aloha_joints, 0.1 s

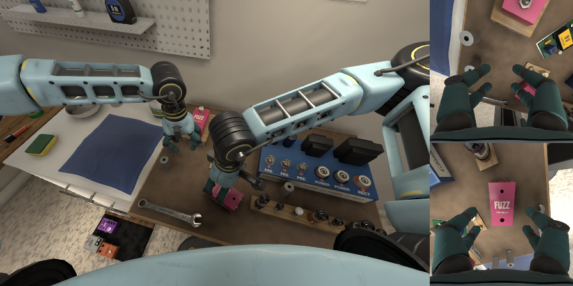R joints 101 29 -103 133 -88 78 143, 284 -49 108, 0 0 -100, -77 64 0, 77, tips 19 -47 131, 19 47 131, -19 47 131, -19 -47 131. L joints 106 29 -108 107 -79 76 -14, 422 65 122, 0 0 -100, 2 -100 0, 35, tips 19 25 130, 19 -25 131, -19 -25 131, -19 25 130. Torso joints 644. Base. Camera 125 -6 550, 56 -5 -83, -9 -100 0
[1.852, 0.503, -1.891, 1.873, -1.384, 1.327, -0.244, 0.31, 0.019, 0.025, 0.130, 0.019, -0.025, 0.131, -0.019, -0.025, 0.131, -0.019, 0.025, 0.130, 1.756, 0.510, -1.792, 2.323, -1.540, 1.367, 2.490, 0.69, 0.019, -0.047, 0.131, 0.019, 0.047, 0.131, -0.019, 0.047, 0.131, -0.019, -0.047, 0.131, 0.644, 0.000, 0.000, 0.000]

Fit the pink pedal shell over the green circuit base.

[1.850, 0.503, -1.893, 1.873, -1.386, 1.325, -0.244, 0.31, 0.019, 0.026, 0.130, 0.019, -0.025, 0.131, -0.019, -0.025, 0.131, -0.019, 0.026, 0.130, 1.716, 0.490, -1.847, 2.311, -1.615, 1.333, 2.506, 0.70, 0.019, -0.047, 0.131, 0.019, 0.047, 0.131, -0.019, 0.047, 0.131, -0.019, -0.047, 0.131, 0.645, 0.000, 0.000, 0.000]
